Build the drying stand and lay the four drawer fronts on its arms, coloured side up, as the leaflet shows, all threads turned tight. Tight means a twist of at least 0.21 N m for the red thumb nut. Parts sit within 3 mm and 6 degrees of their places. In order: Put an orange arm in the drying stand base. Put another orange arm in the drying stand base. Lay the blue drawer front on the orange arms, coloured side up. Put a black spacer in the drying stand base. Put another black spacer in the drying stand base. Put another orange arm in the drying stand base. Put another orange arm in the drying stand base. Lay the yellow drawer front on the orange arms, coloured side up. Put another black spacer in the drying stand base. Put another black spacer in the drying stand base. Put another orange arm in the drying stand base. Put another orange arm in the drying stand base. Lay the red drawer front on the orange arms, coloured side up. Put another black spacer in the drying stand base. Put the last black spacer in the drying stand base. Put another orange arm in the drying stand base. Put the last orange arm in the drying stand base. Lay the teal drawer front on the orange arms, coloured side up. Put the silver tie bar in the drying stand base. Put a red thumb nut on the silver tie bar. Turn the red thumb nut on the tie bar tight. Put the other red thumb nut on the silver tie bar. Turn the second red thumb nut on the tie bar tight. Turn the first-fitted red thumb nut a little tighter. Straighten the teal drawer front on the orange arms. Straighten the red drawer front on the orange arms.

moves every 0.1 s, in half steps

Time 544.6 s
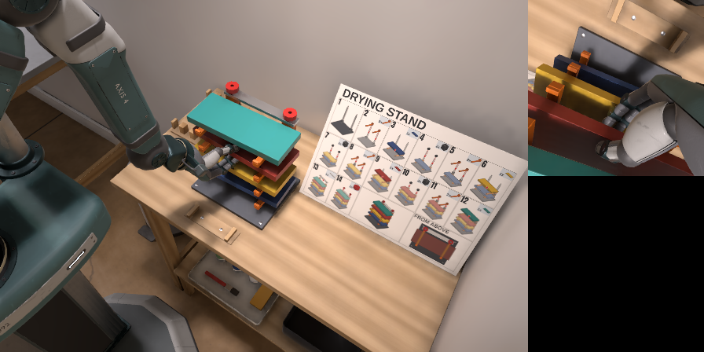C553 R480678402576516563480598499016t515530625i524561626m507562627e430555358

Rt501512496i499494497m499492496
Rt502522491i498489495m499487493
Rt503526490i498487495m499484493
Rt503527489i498487495m499484492
Rt503528488i498486495m499483492
hold
Rt503527489i497487495m498484492
R498498499t503525490i497488495m498485493
R497494497t503524491
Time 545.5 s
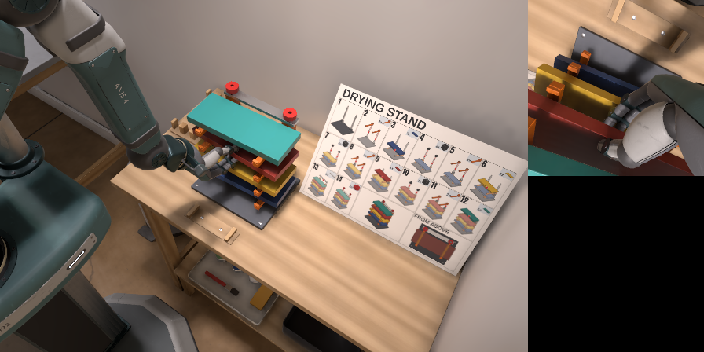C553 R480678402576516563480598499012t515533624i523559625m507561626e430555358

R497496497t503523491i498489496m499486493
R497500495
R497502497t503522491
hold
Rt503522492m499486494
Rt503523491i499489496
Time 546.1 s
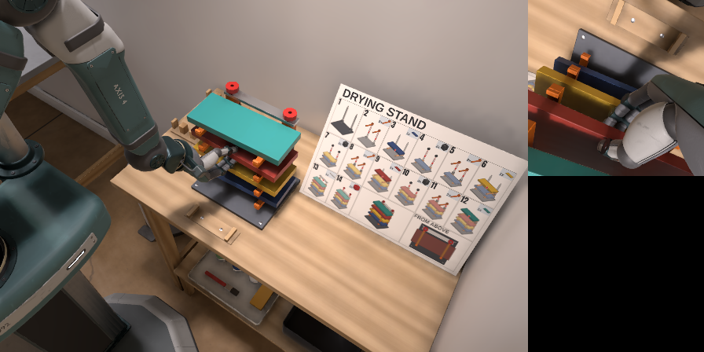C553 R480678402576516563480598499013t515533624i524559625m506561626e429555357

hold
Rt502515495i499493498m500491496
Rt500502500i499499500m500498500
Rt500498500i499502500m500502500
Rt500496500i499504500m500503500
Rt500494500i500507500m500507499
Ri501507500m500506499
Ri501504500m500504499
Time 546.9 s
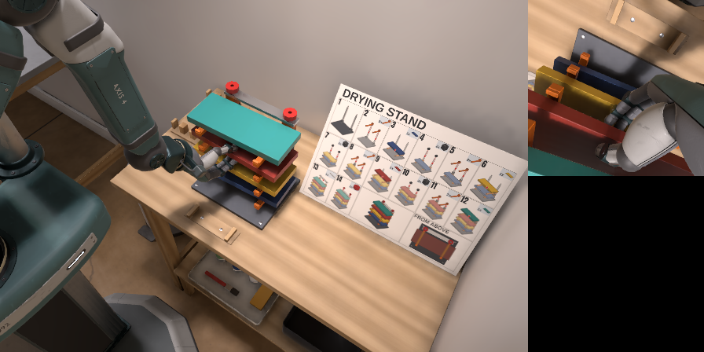C553 R480678402576516563480598499026t514526624i523567625m506568625e429555357

Rm500501500
Rt501500500m500499500
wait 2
R492500487
R483498476500502500500
R477492465502504501500
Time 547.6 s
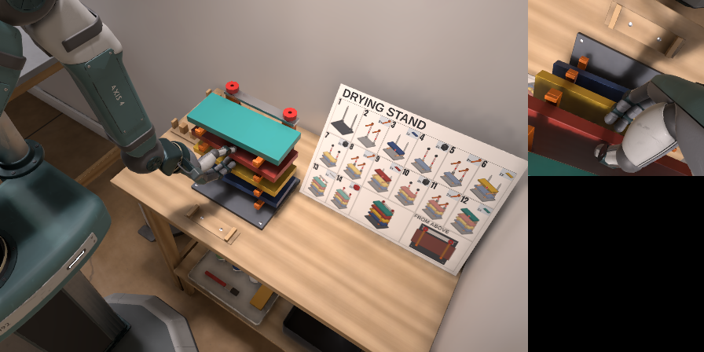C553 R479678400576516563480598499028t515525624i524568625m506568625e429554357

R476486465503506503500
R479480472509516511500
R486472485515526519500
R492468493521534526500
R493464496524538531500
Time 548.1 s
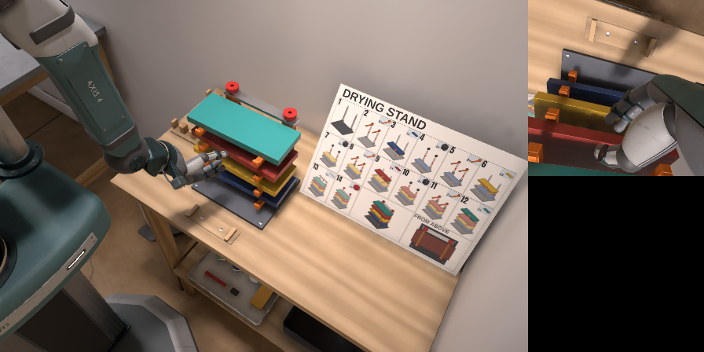C553 R474673393582520553470595511028t515525624i524568625m506568625e423547351

R493460496525542533500
R493456496527546534500
R493456496529548534500
R492456498528550536500
R494454498526550536500
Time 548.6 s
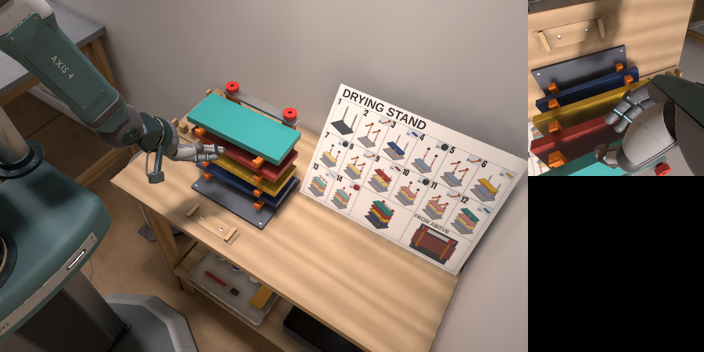C553 R472663391590536525456577547028t515525624i524568625m506568625e413539341

R495454496527550534500
R497456497527552534500
R497456497527552534500
R497456495525554533500
R498456493525554533500
